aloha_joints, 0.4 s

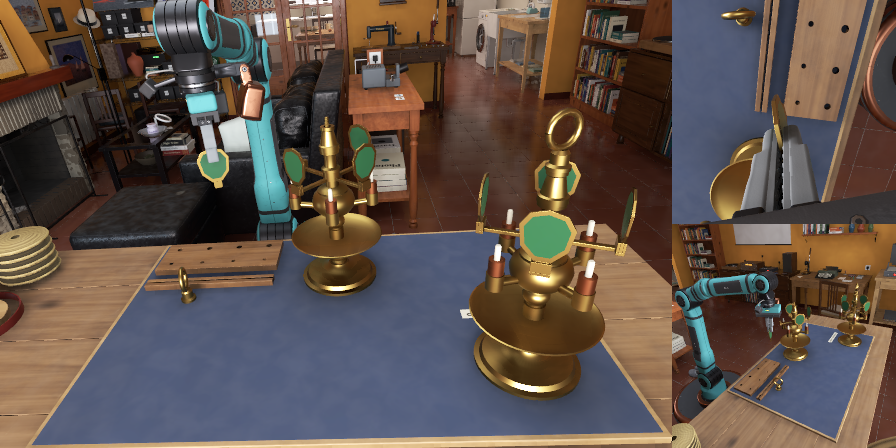R joints -17 -2 83 0 99 -109, 595 165 1139, 0 0 -100, -81 -58 0, 2. Base. Camera 1294 641 1405, -83 -29 -47, -28 96 -8
[-0.301, -0.040, 1.455, -0.004, 1.726, -1.894, 0.02, 0.000, 0.000, 0.000]

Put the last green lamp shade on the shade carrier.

[-0.530, -0.018, 1.290, -0.004, 1.871, -1.975, 0.00, 0.000, 0.000, 0.000]
